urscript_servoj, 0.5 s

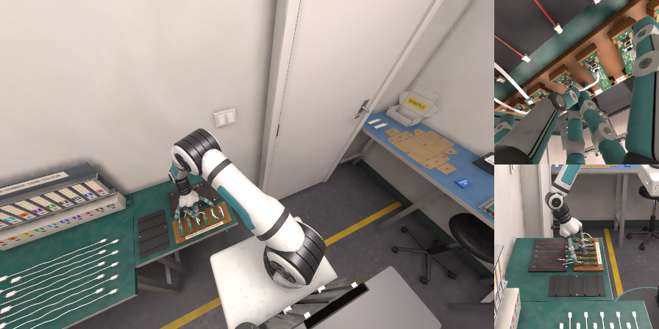R joints -27 61 87 14 58 -164, 462 258 850, -46 -1 -89, -89 -1 46, 0, tips 0 -6 149, 98 -32 141, 6 4 150, -6 4 150, -97 -31 140. Torso joints 790. Base. Camera 13 158 1731, 58 -26 -77, -40 -92 0
servoj([-0.4648, 1.0563, 1.5219, 0.2370, 1.0058, -2.8596])
rq_move(255)
set_thumb([0.000, -0.006, 0.149])
set_index([0.098, -0.032, 0.141])
set_middle([0.006, 0.004, 0.150])
set_ring([-0.006, 0.004, 0.150])
set_little([-0.097, -0.031, 0.140])
set_torso([0.790])
set_base([0.000, 0.000, 0.0000])

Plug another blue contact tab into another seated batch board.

servoj([-0.4658, 1.0504, 1.5350, 0.2378, 0.9794, -2.8602])
set_thumb([0.000, 0.003, 0.144])
set_middle([-0.001, -0.002, 0.146])
set_ring([0.001, -0.002, 0.146])
set_little([-0.098, -0.031, 0.140])
set_base([0.000, 0.000, 0.0001])
